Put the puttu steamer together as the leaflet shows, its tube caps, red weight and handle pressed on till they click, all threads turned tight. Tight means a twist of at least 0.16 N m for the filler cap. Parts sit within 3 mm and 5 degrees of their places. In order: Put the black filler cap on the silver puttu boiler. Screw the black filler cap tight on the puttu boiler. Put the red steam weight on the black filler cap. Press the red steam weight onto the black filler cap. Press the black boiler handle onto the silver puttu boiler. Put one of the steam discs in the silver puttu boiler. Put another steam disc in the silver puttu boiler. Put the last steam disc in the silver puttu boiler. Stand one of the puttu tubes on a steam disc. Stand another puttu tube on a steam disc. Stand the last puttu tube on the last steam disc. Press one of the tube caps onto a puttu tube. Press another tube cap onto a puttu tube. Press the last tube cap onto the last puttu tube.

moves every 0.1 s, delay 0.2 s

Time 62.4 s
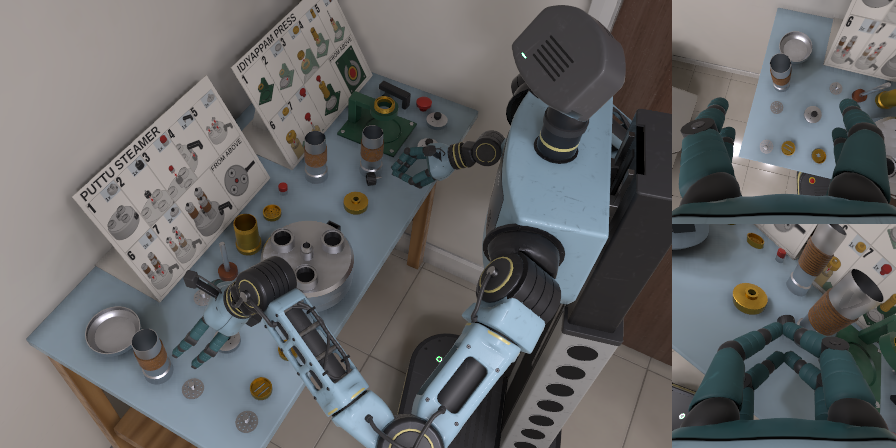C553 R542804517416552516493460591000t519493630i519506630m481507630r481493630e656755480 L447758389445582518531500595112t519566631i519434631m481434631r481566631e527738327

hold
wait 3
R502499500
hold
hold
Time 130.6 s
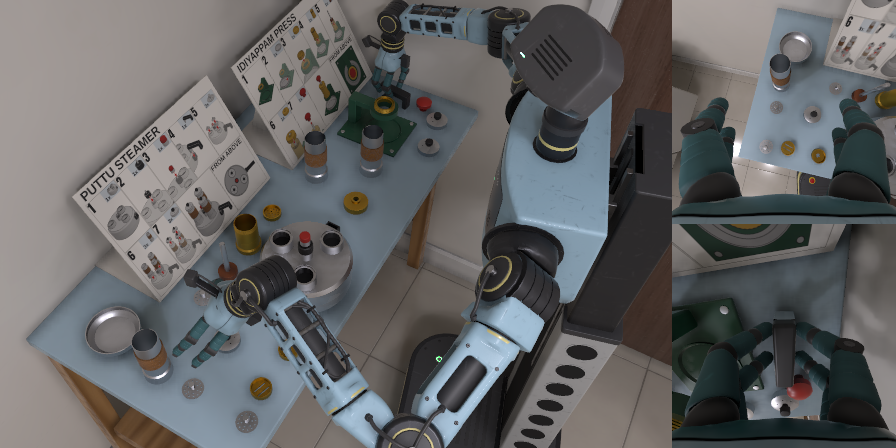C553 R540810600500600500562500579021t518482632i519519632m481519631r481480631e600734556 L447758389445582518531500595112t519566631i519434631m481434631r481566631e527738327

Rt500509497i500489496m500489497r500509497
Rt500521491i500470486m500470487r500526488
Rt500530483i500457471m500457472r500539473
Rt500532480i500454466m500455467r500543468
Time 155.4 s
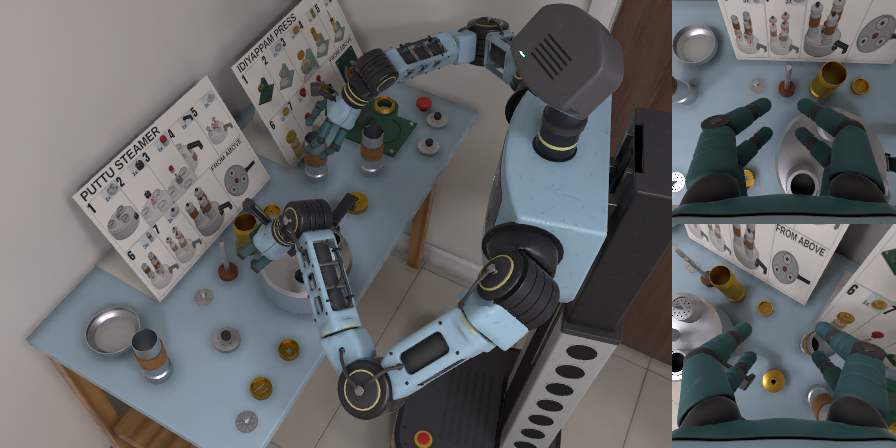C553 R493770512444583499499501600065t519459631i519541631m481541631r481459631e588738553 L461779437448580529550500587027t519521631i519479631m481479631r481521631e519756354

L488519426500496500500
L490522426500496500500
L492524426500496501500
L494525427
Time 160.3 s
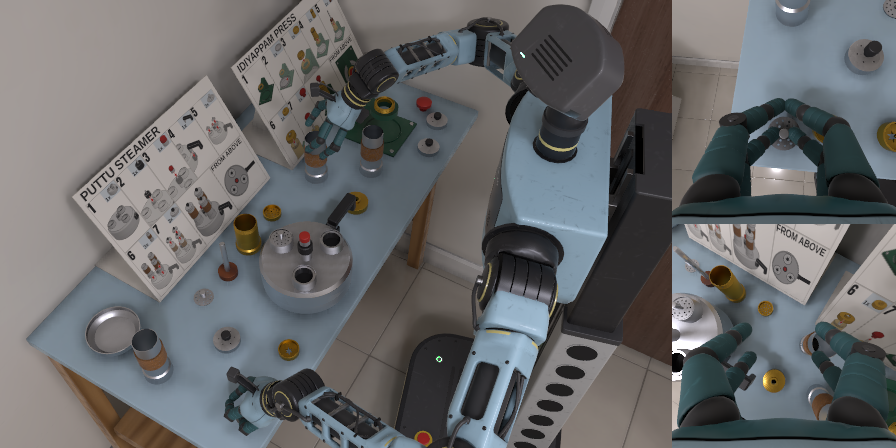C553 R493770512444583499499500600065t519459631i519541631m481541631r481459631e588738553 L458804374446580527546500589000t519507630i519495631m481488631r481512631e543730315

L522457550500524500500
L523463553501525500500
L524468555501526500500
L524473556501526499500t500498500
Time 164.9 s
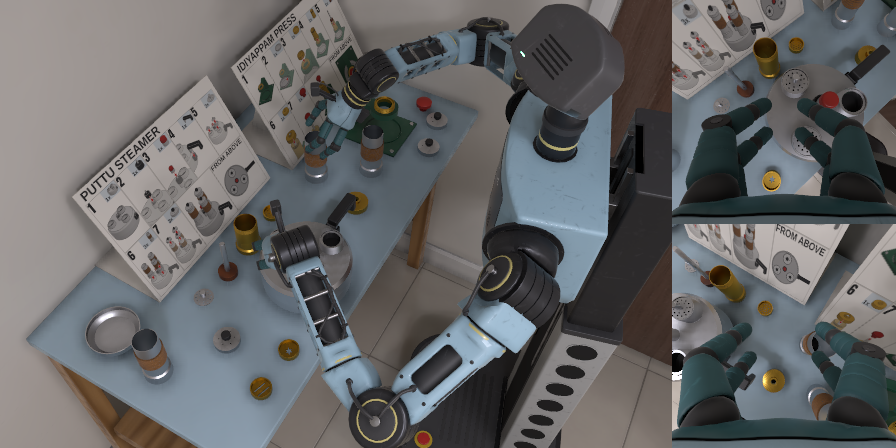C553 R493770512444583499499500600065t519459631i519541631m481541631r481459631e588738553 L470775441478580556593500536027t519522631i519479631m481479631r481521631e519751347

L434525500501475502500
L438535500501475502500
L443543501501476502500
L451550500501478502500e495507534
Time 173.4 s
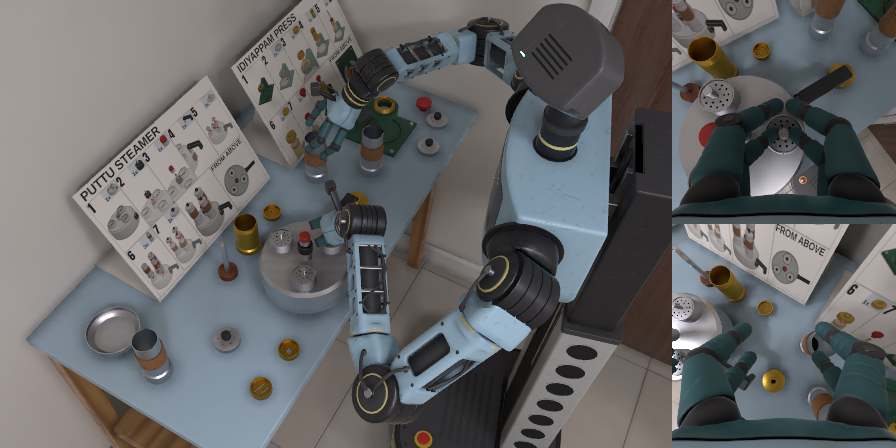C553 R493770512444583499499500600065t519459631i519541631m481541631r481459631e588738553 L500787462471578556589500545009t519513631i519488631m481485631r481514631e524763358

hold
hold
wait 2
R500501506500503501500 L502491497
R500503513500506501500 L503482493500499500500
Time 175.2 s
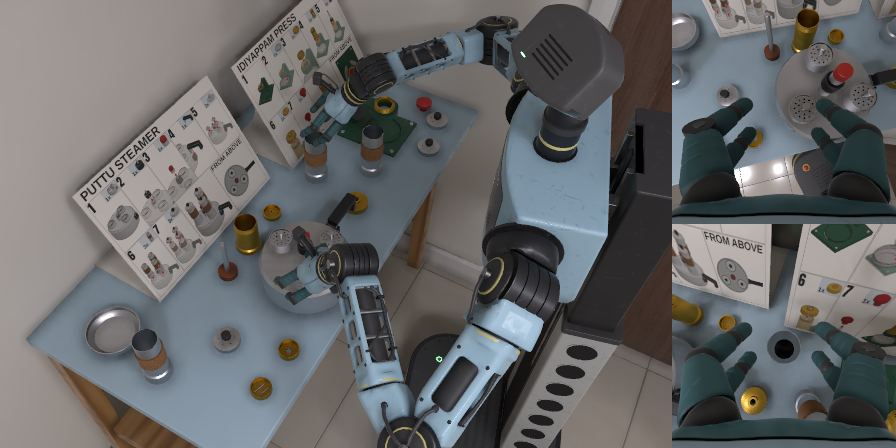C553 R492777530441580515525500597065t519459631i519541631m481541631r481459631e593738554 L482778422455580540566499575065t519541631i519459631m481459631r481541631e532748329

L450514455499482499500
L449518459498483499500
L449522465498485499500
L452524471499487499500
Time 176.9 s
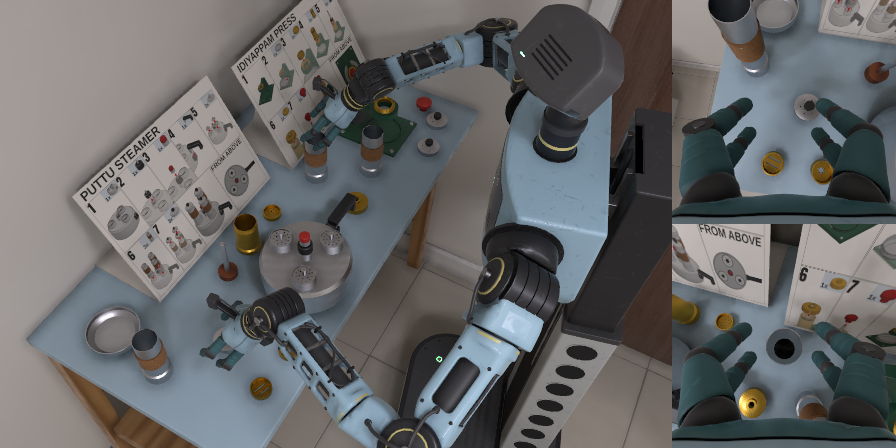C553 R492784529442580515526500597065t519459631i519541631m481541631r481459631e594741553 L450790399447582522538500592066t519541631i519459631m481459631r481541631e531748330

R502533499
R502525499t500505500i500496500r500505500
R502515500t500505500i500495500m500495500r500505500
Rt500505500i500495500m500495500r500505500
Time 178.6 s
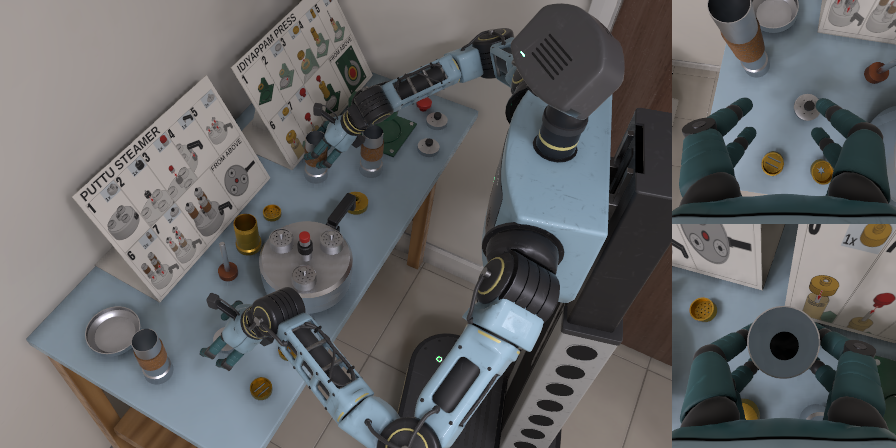C553 R493799529442580515526500597041t519472630i519528631m481528631r481472631e594745551 L450790399447582522538500592066t519541631i519459631m481459631r481541631e531748330

R496473481
R494465468500499500500
R490459456500499499500
R489457448e461509486
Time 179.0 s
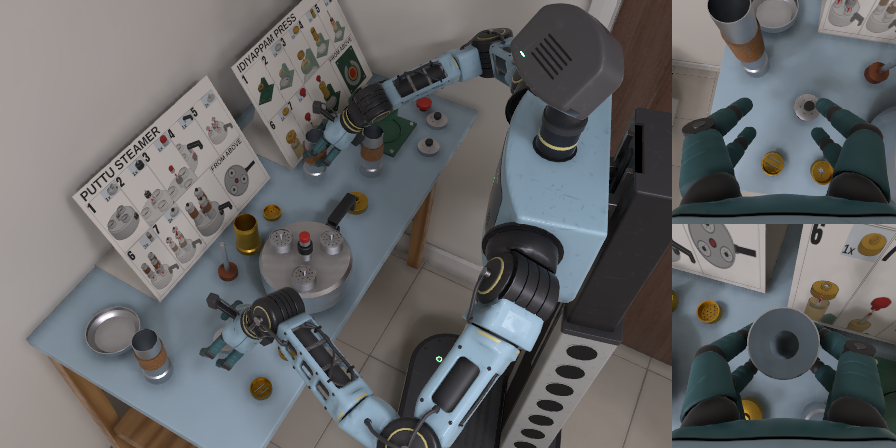C553 R492795526442580515526500597040t519472630i519528631m481528631r481473631e591745551 L450790399447582522538500592066t519541631i519459631m481459631r481541631e531748330

R487456443499498498500e454508481
R487457441e449507476
R487458439499498498500e447505471
R487459438500498498500e444502466
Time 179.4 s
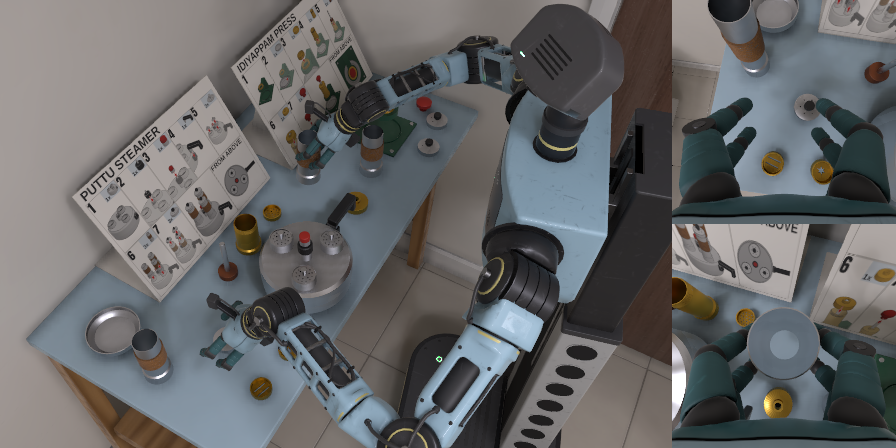C553 R488782511443581514524500597040t519472630i519528631m481528631r481473631e579748546 L450791399447582522538500592066t519541631i519459631m481459631r481541631e531748330

R487461437e444499462
R486464436500498498500e445495458
R486468434e448493453
R486474433499498499500e452490450
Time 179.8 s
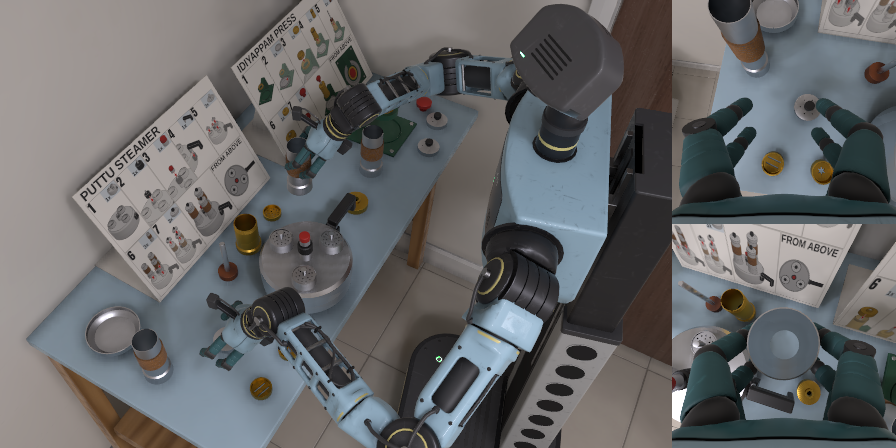C553 R483770492445583513523500597040t519472630i519528631m481528631r481473631e561748535 L450791399447582522538500592066t519541631i519459631m481459631r481541631e531749330

R486484434499498499500
R488495438
R491507451
R495515467
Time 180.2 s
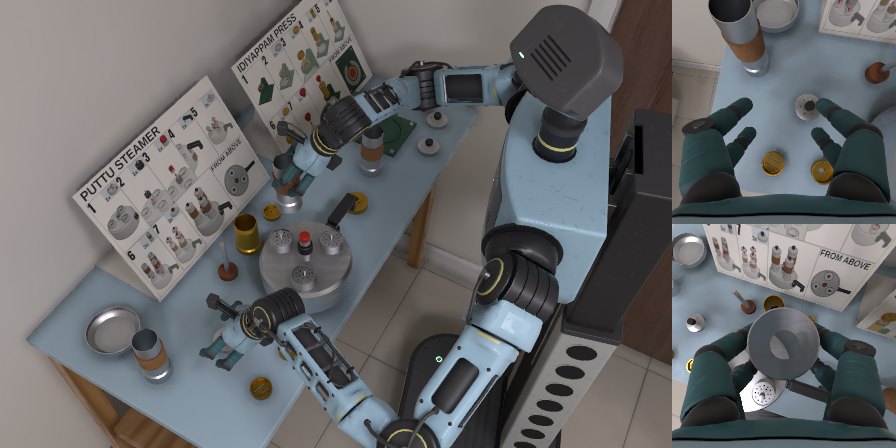C553 R478762471446584512521500598040t519472630i519528631m481528631r481473631e547745520 L450791399447582522538500592066t519541631i519459631m481459631r481541631e531749330

R498513483
hold
hold
R501501500
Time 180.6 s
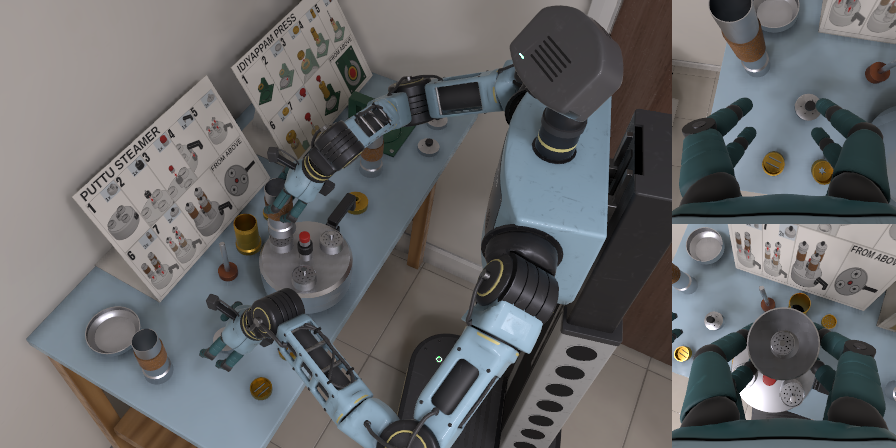C553 R475766460447584511521500598040t519472630i519528631m481528631r481473631e545747514 L450791399447582522538500592066t519541631i519459631m481459631r481541631e531749330

hold
hold
hold
hold
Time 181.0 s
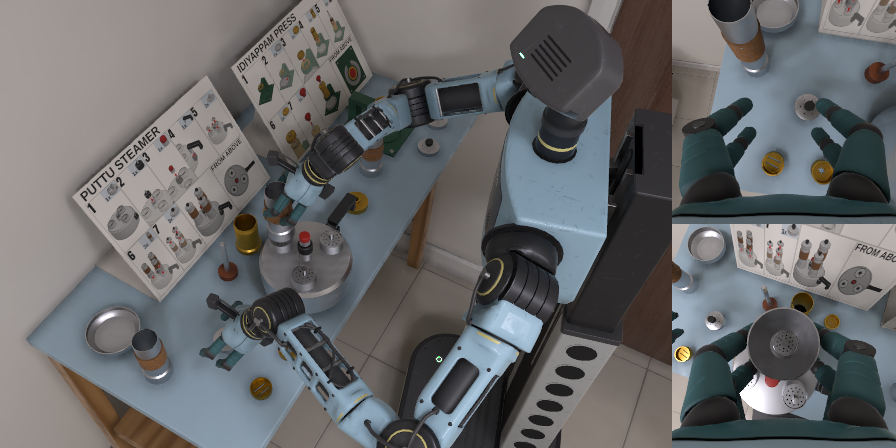C553 R475767460446584511520500598040t519472630i519528631m481528631r481473631e545747514 L450791399447582522538500592066t519541631i519459631m481459631r481541631e531749330

R502500502
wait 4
R501501501
R501503501
R500506501
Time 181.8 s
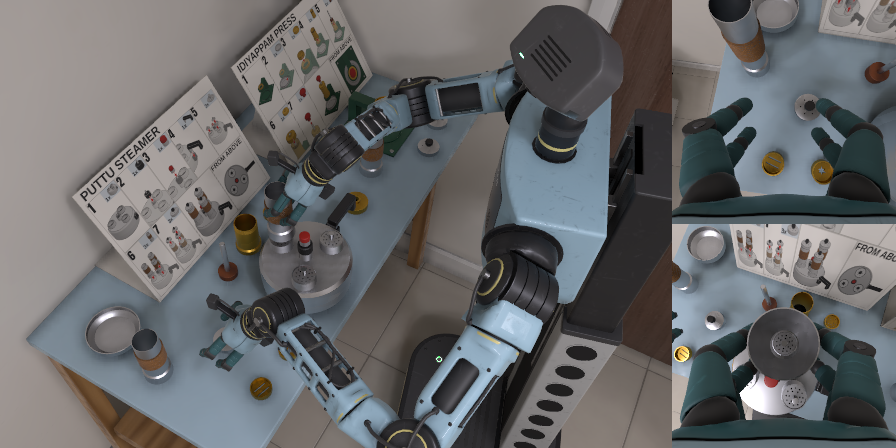C553 R475767460446584511520500598040t519472630i519528631m481528631r481473631e545747514 L450791399447582522538500592066t519541631i519459631m481459631r481541631e531749330

R500507501501500500500
R500507501
R501506500
R501506500500500501500
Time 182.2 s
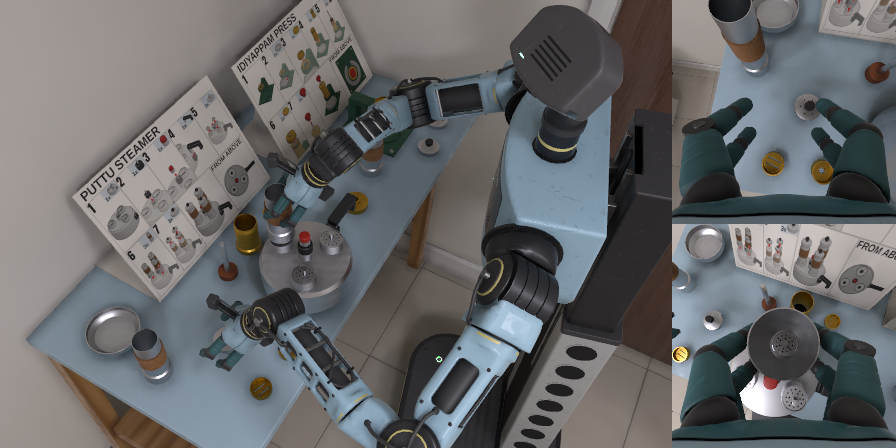C553 R475769460447584511520500598040t519472630i519528631m481528631r481473631e546748514 L450791399447582522538500592066t519541631i519459631m481459631r481541631e531749330

R501507500
R501507501
R501507501
R502507501e501500502
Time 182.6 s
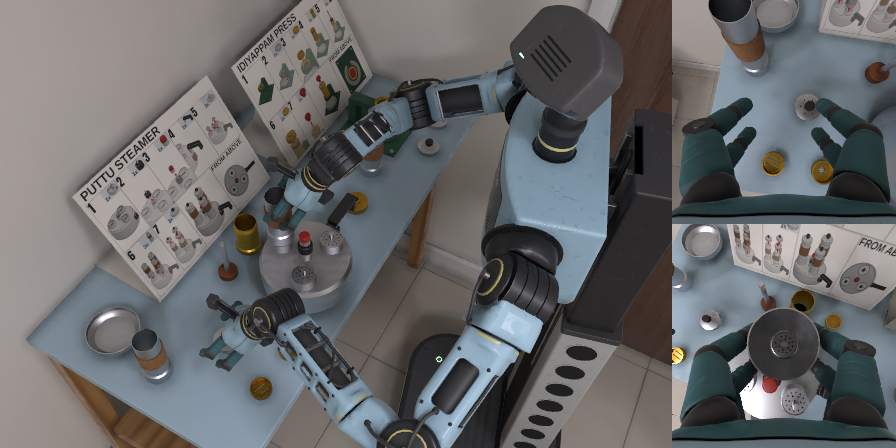C553 R475771460446583512520499598040t519472630i519528631m481528631r481473631e546749514 L450791399447582522538500592066t519541631i519459631m481459631r481541631e531749330

R502507501
R502507501
R501507501
R501507501
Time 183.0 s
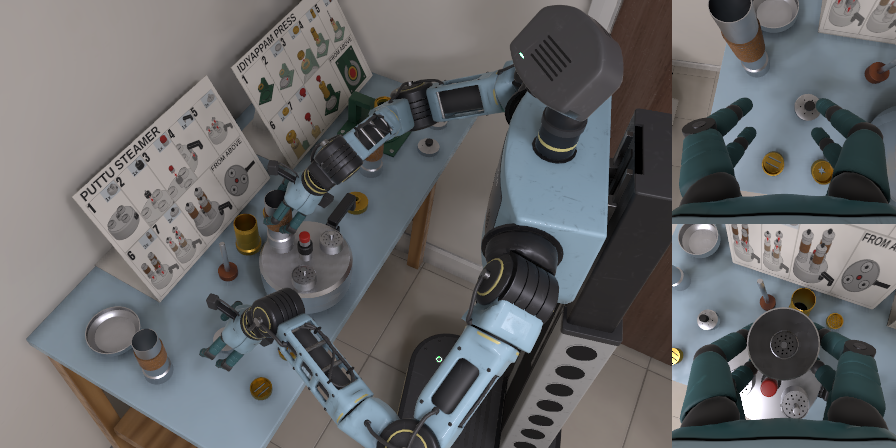C553 R475774460446583512520499598040t519472630i519528631m481528631r481473631e547749514 L450791399447582522538500592066t519541631i519459631m481459631r481541631e531748330

R501507500
R501507500
R502507500
R502507501
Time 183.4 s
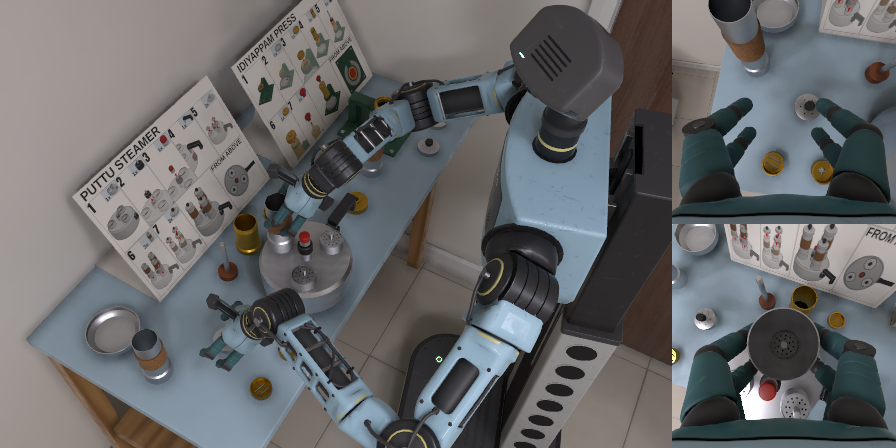C553 R475776460446583512520499598040t519472630i519528631m481528631r481473631e547750514 L450791399447582522538500592066t519541631i519459631m481459631r481541631e531748330

R502507501
R502506501
hold
R501499501
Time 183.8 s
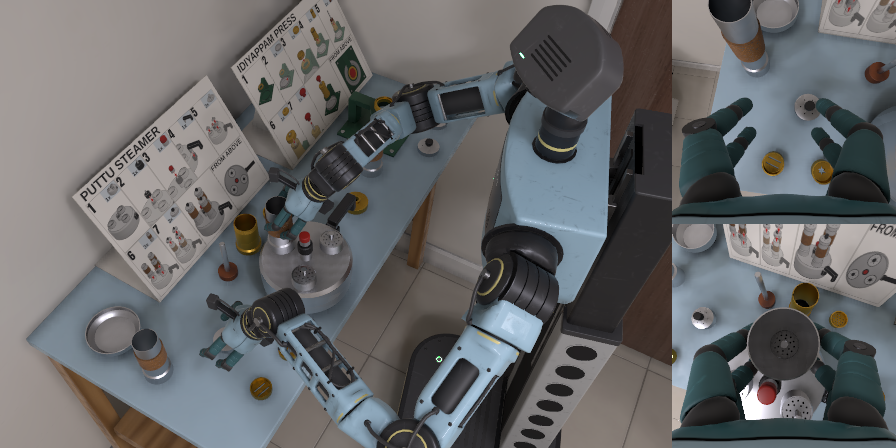C553 R475778460446583512520500598040t519472630i519528631m481528631r481473631e548751514 L450790399447582522538500592066t519541631i519459631m481459631r481541631e531748330

hold
hold
hold
hold
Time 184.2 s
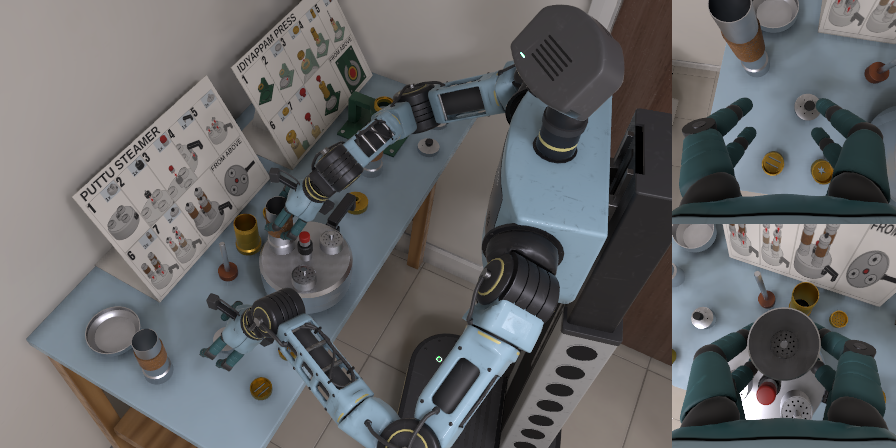C553 R475778460446583511520500598040t519472630i519528631m481528631r481473631e548751514 L450791399447582522538500592066t519541631i519459631m481459631r481541631e531749330

hold
Rt499514497i501479494m501478494r501522493
Rt500507499i501490498m501489498r501511498
Rt500499500i500501500m500501500r500499500
Rt500498500i500502500m500502500r500498500
Rt500496500i500504500m500504500r500496500
Rt500489500i500510500m500511500r500488500
Rt500488501i500511500m500512500r500487500
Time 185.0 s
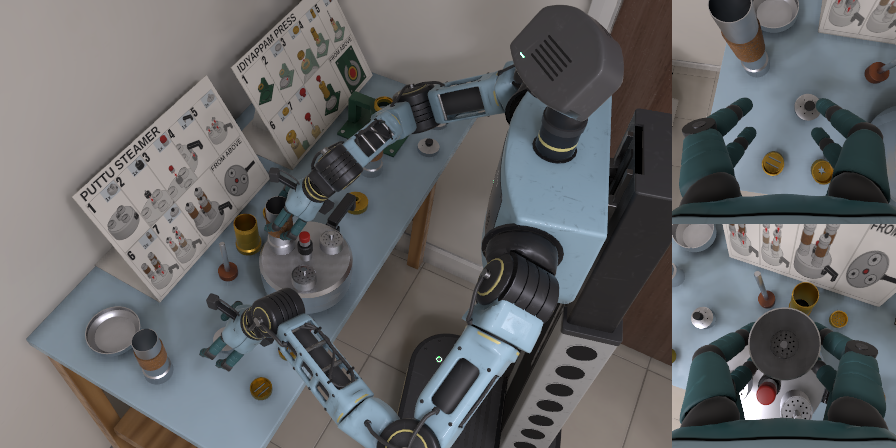C553 R475778461446583512520500598046t519470630i519531631m481531631r481470631e548751514 L450790399447582522538500592066t519541631i519459631m481459631r481541631e531748330

Rt500493500i500507500m500508500r500491500
Rm500503500r500497500
hold
Rt499500500
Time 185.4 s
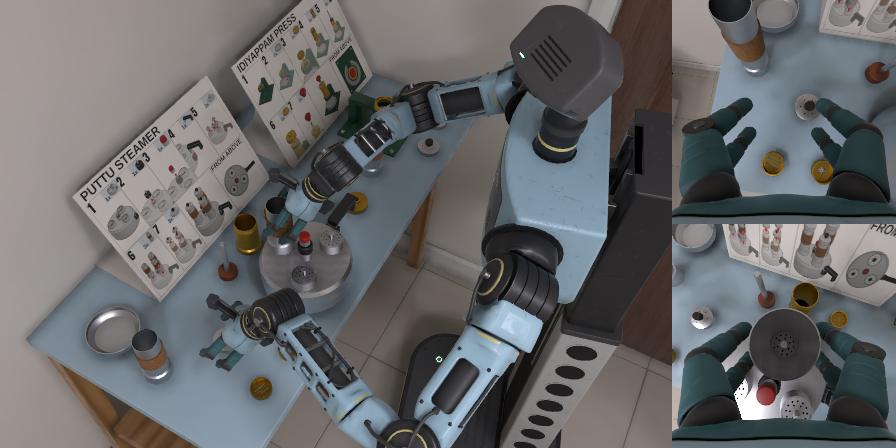C553 R475778460446583512520499598064t518460631i519540631m481540631r481460631e548751514 L450791399447582522538500592066t519541631i519459631m481459631r481541631e531748330

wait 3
R501490500 L492497500500499500500
R501479500 L482494499500498501500
R501463501 L467486498500496501500
R502451503 L457479498501493502500
R505442512500498500500e490477506 L449471497501491503500
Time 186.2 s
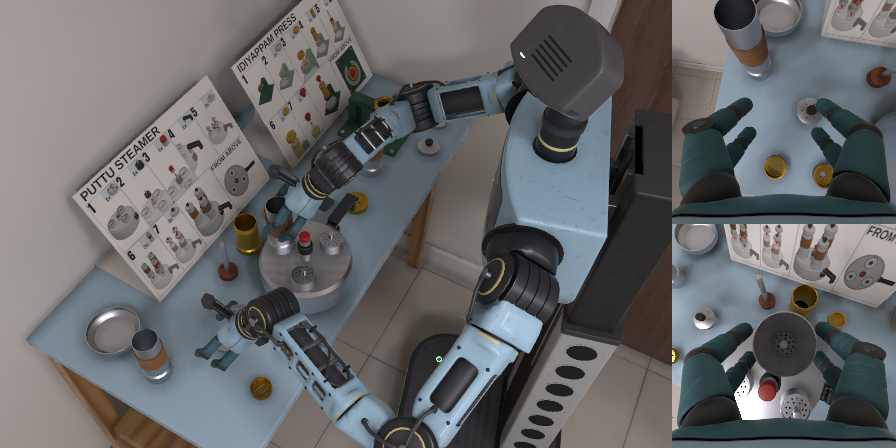C553 R475773460446583512520500598064t518460631i519540631m481540631r481460631e547749514 L445789398446581521537500593066t519541631i519459631m481459631r481541631e529749333

R510443523500497500500t500499500i500501500m500501500r500499500e495478516 L445467497501490503500
R515455539500495501500e507485531 L444467497500491503500
R519473552500494501500e521494543 L445471497500491503500
R522494561500494500500 L454483498500493503500
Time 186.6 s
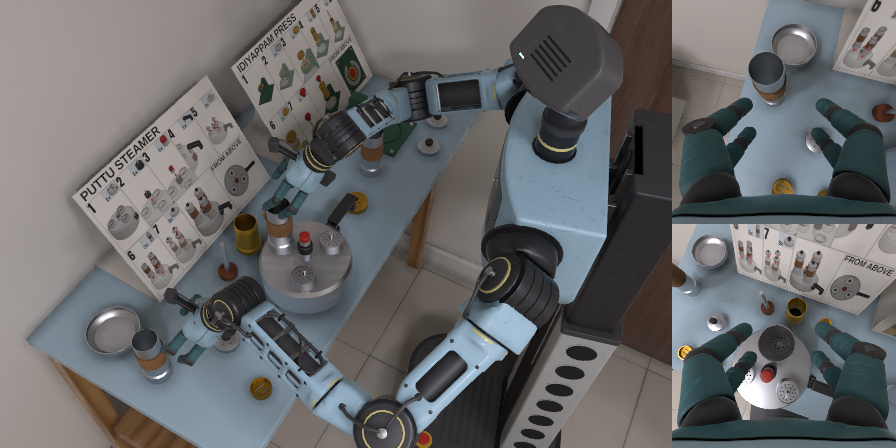C553 R477757466445583510518500598065t518459631i519540631m481541631r481459631e545743518 L428781397443580517528499596066t519541631i519459631m481459631r481541631e520749342

R523511564500493500500 L466495498
R523524562501493500500 L480501499
R522532560501493500500
R521538557501493500500e561504543
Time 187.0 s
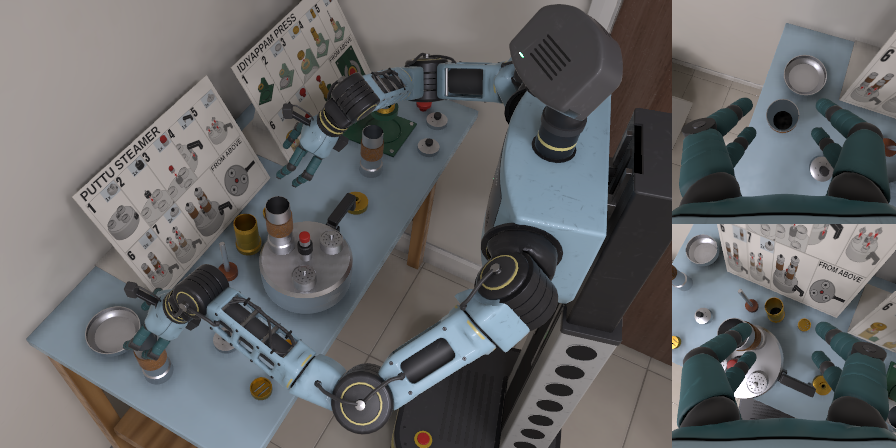C553 R483757484444583505510500599066t518459631i519541631m481541631r481459631e558746534 L415777397441579514522500597066t519541631i519459631m481459631r481541631e514746351

R521541555500493500500
R519542551500494500500
R518541546500495500500
R514536537500496500500
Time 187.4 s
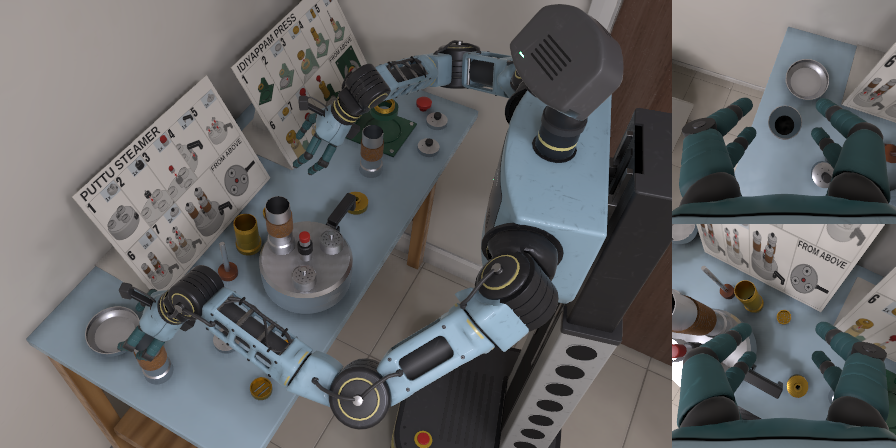C553 R489769501444583501503500600066t518459631i519541631m481541631r481459631e577747546 L414777397440579514522500598066t519541631i519459631m481459631r481541631e513746352

R511528528
R507518517
hold
hold
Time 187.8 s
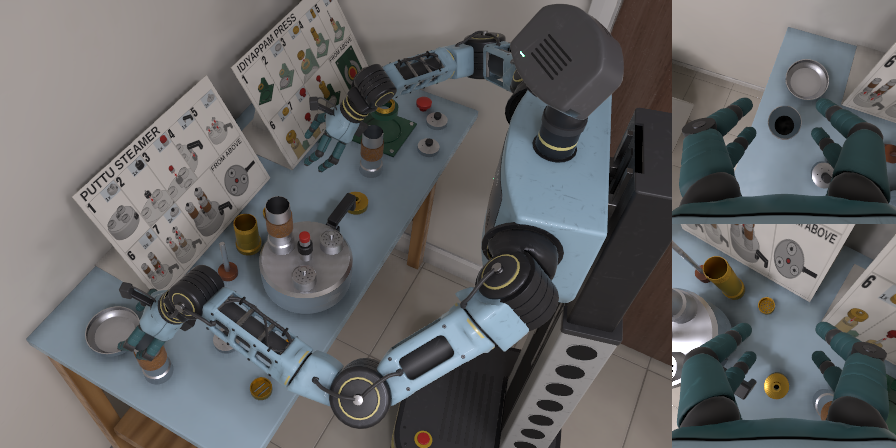C553 R493779511444583499499500600066t518459631i519541631m481541631r481459631e589745551 L414777397440579514522500598066t519541631i519459631m481459631r481541631e513746352

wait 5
R501499499
hold
hold
R501500499 L501509499
L501520499
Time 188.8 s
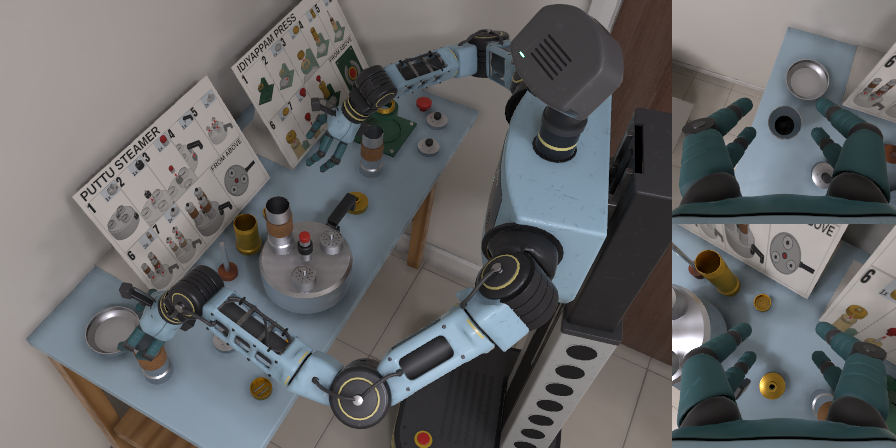C553 R493780512444583499499500600066t518459631i519541631m481541631r481459631e590745551 L414777397440579514522500598066t519541631i519459631m481459631r481541631e513746352

L501534500
L501542500
L501544500
L501541500t500496500i500505500m500505500r500495500
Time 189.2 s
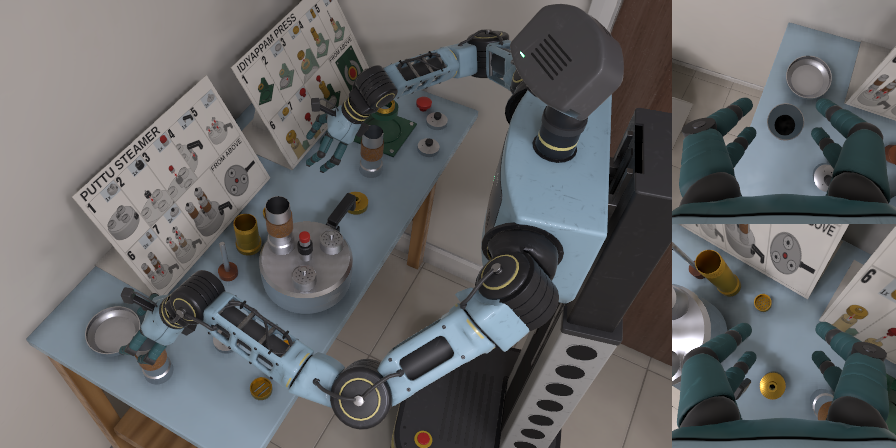C553 R493780512444583499499500600066t518459631i519541631m481541631r481459631e590745551 L414784397440579514522500598066t519541631i519459631m481459631r481541631e514749353

L502533500
L502525500t500496500m500505500r500495500e501504504
L502515499t500495500i500505500m500505500r500495500
Lt500495500i500505500m500505500r500495500
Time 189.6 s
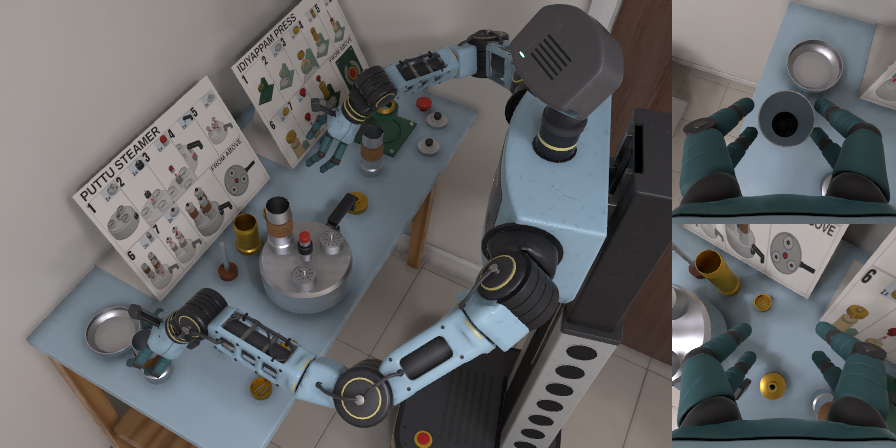C553 R493780512444583499499500600066t518459631i519541631m481541631r481459631e590745551 L414796397440579514522500598059t519538631i519463631m481463631r481537631e516752355

Lt500495500i500505500m500505500r500495500
Lt500495500i500505500m500505500r500495500
L501500500t500500499i500505500m500505500r500495500
Lt500501500i500506500m500505500r500495500
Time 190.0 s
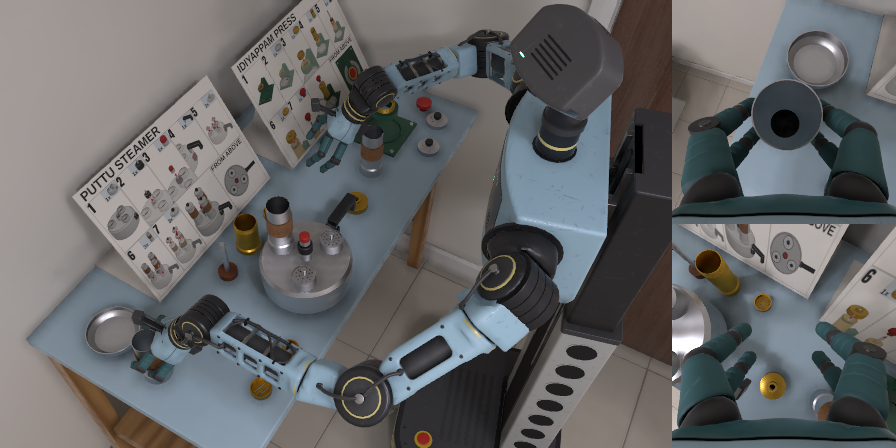C553 R493780512444583499499500600066t518459631i519541631m481541631r481459631e590745551 L414799397440579514522500598049t519533631i519468631m481468631r481532631e516752354

Lt500498500i500502500m500501500r500499500
Lt500491499i500510498m500510498r500490498
Lt500485497i500519495m500519495r500481495
Lt500483496i500525492m500525493r500475493
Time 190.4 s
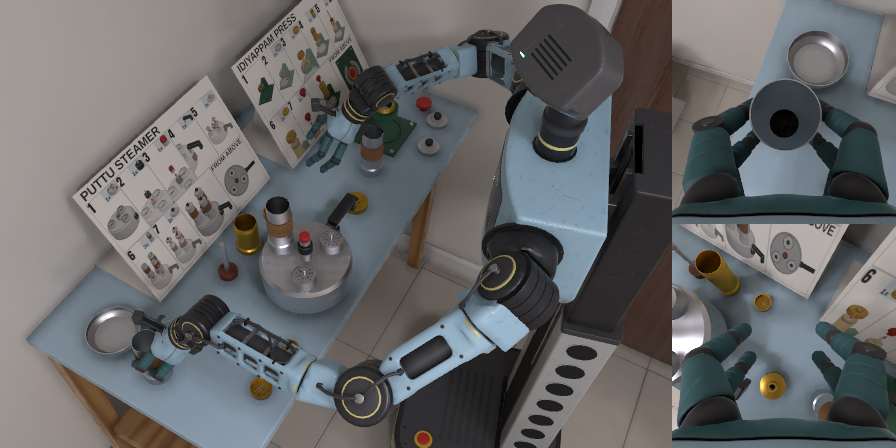C553 R493780512444583499499500600066t518459631i519541631m481541631r481459631e590745551 L414799397440579514522500598046t519532631i519470632m481470631r481531631e516752354

Lm500524493
Lt500485496r500477493
L501498499
L503492501
L507483503500501500500
L518474509500505500500
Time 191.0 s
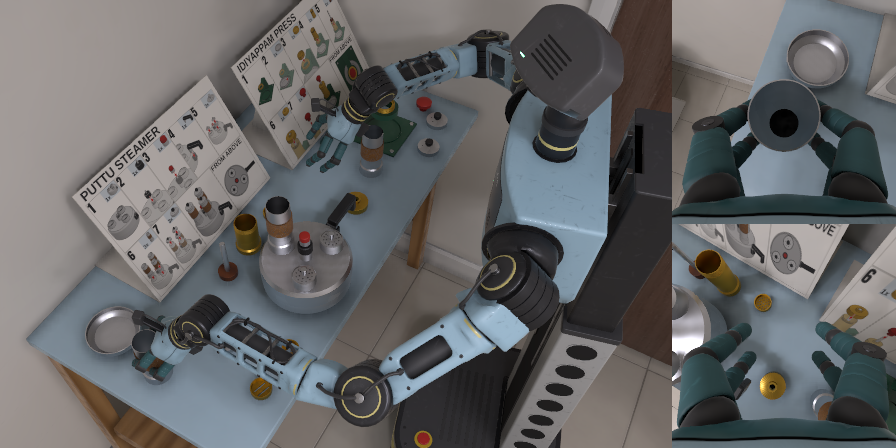C553 R493780512444583499499500600066t518459631i519541631m481541631r481459631e590745551 L414799397440579513522500598042t519529631i519471631m481471631r481529631e516752354

R501499500 L530467516500510500500
L542463522499514499500
L549460526499518499500
L553460528499520499500
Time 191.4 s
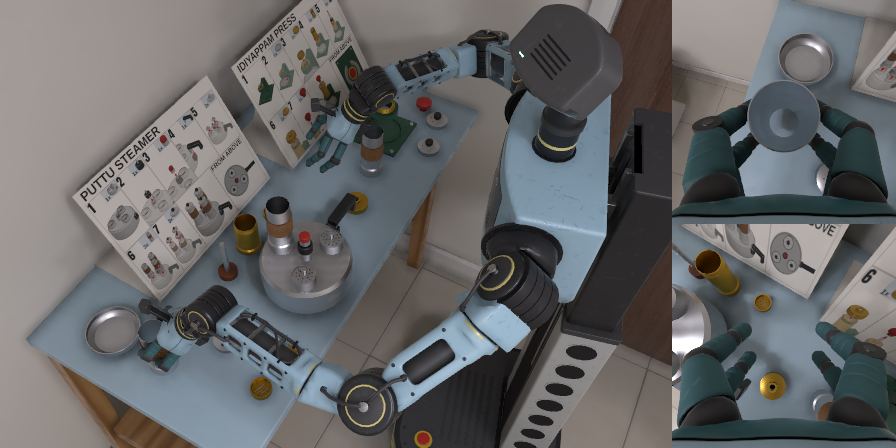C553 R493780512444583499499500600066t518459631i519541631m481541631r481459631e590745551 L421790401441579518529500596042t519529631i519471631m481471631r481529631e518751348

L555461529499522498500
L557463530499523498500
L557463531499524498500e504488484
L558465531499525498500
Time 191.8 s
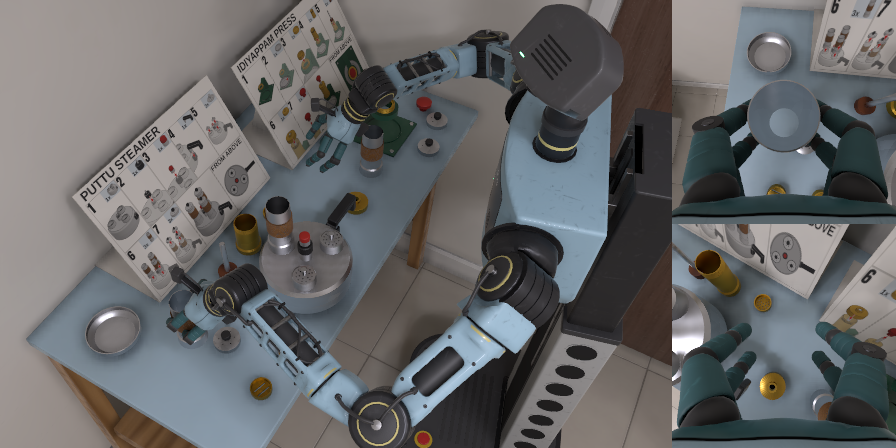C553 R493780512444583499499500600066t518459631i519541631m481541631r481459631e590745551 L438779409447580529549501587042t519529631i519471631m481471631r481529631e521749341

L559466531499525498500
L560469532499525498500
L560471533499524498500
L561475533499523498500
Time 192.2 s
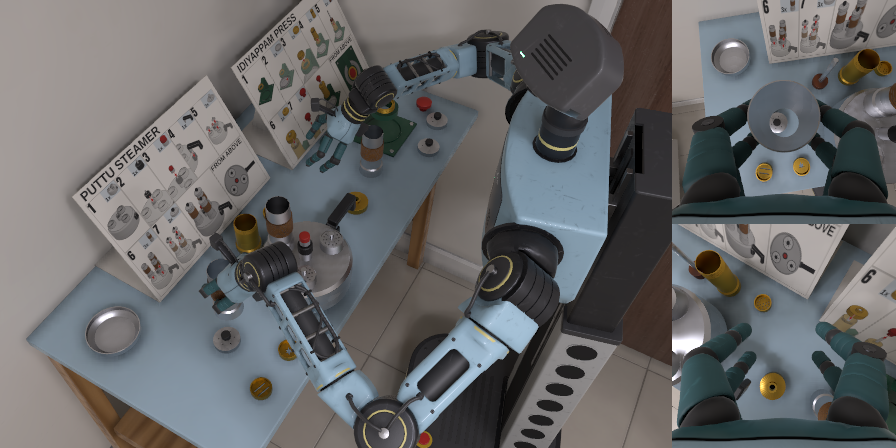C553 R493780512444583499499500600066t518459631i519541631m481541631r481459631e590745551 L456768419457581540569502572042t519529631i519471631m481471631r481529631e522746337

L562480534500522498500
L561490533500520498500
L557500531500518498500
L545510524500513498500
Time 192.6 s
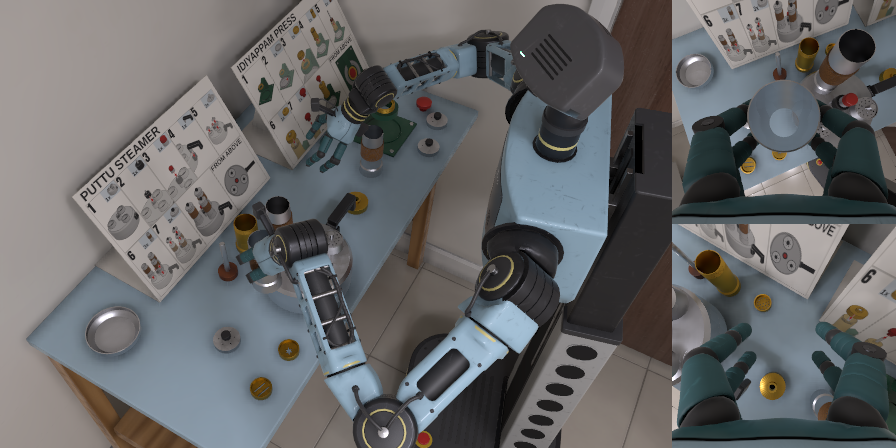C553 R493780512444583499499500600066t518459631i519541631m481541631r481459631e589745551 L475762429468582548584501554042t519529631i519471631m481471631r481529631e521746338

L532515516
L519514509500504499500
hold
hold
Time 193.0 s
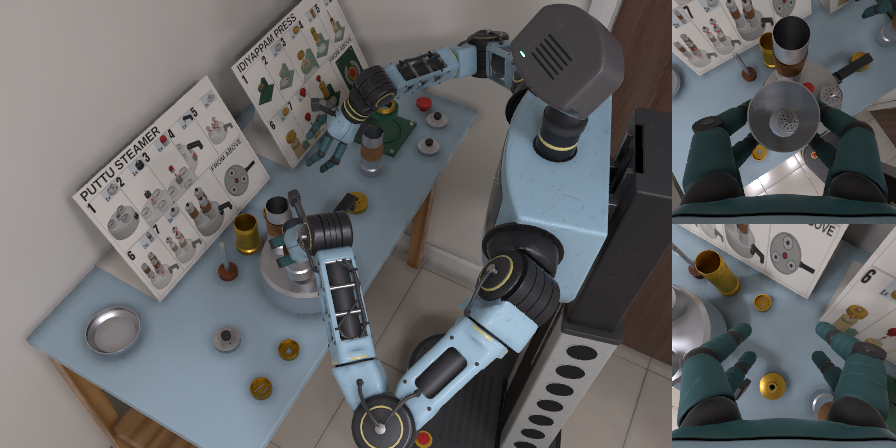C553 R493780512444583499499500600066t518459631i519541631m481541631r481459631e589745551 L486766435474582551589500545042t519529631i519471631m481471631r481529631e522748339

hold
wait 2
L501500500
L501503500501500501500
L501505500
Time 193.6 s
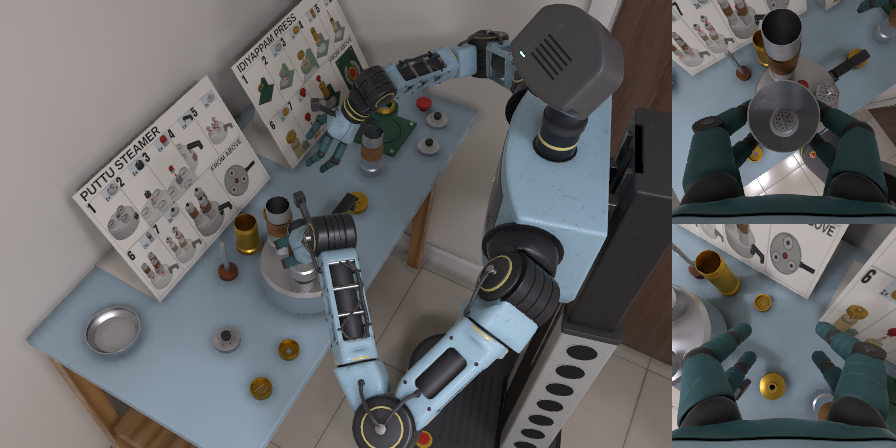C553 R493780512444583499499500600066t518459631i519541631m481541631r481459631e589745551 L487767436475582551590500544042t519529631i519471631m481471631r481529631e522749340

L501507500502500501500
L501507500502500501500
L501507500502500501500
L501507500502500501500
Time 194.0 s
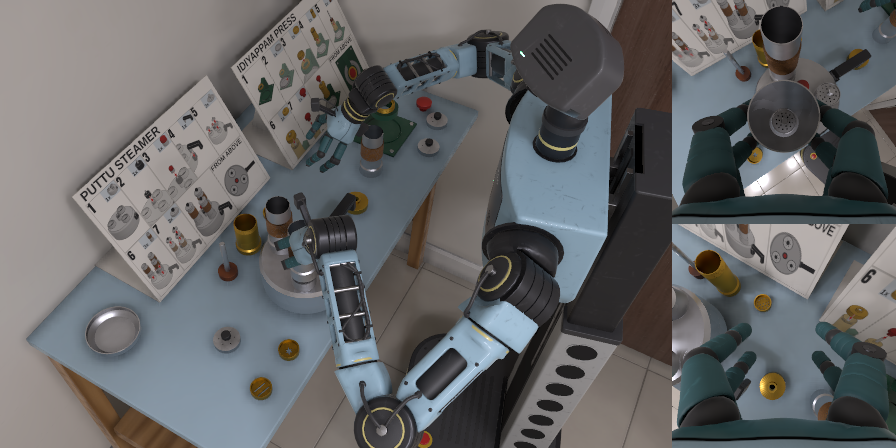C553 R493780512444583499499500600066t518459631i519541631m481541631r481459631e590745551 L487768436474582552590500544042t519529631i519471631m481471631r481529631e523750339

L501507500502500501500
L502507500
L502508499501500501500
L501507499
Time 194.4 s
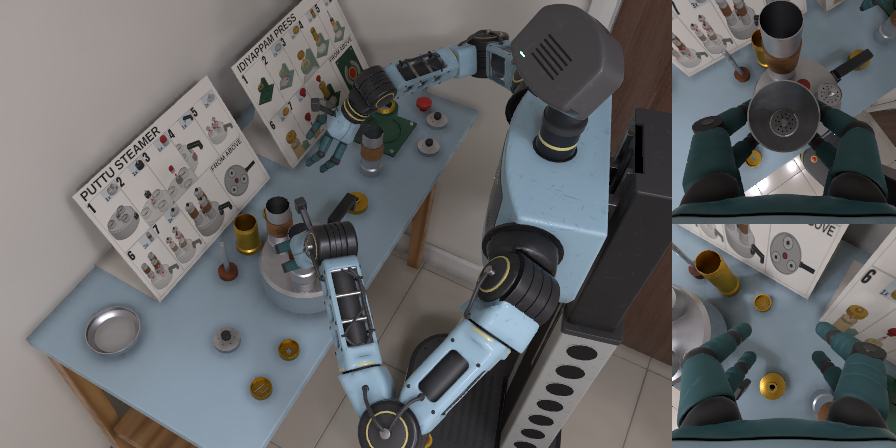C553 R493780512444583499499500600066t518459631i519541631m481541631r481459631e590745551 L487771436474580554590500544042t519529631i519471631m481471631r481529631e525750338

L501507499
L501507500
L501507500
L501507500
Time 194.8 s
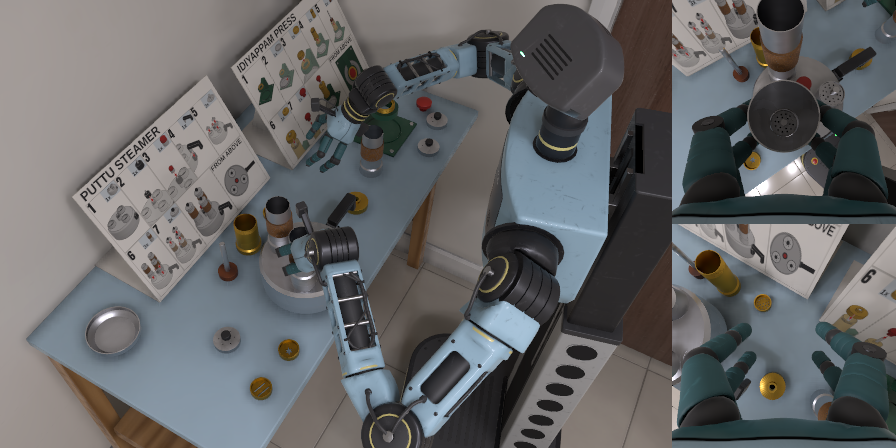C553 R493780512444583499499500600066t518459631i519541631m481541631r481459631e589745551 L487773436473580554590500544042t519529631i519471631m481471631r481529631e526751337

L501507500
L501507499
L501508499
L501508499
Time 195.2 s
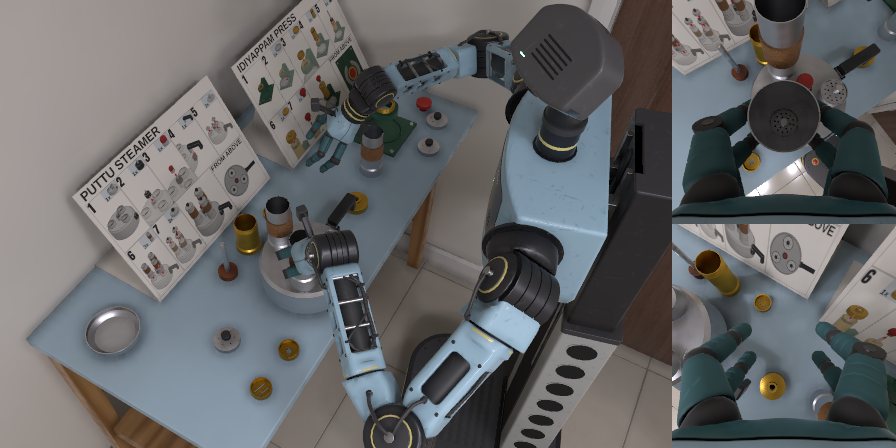C553 R493780512444583499499500600066t518459631i519541631m481541631r481459631e589745551 L487776436473580554590501544042t519529631i519471631m481471631r481529631e527752337

L501508500
L501507500e500499499
hold
L501499500
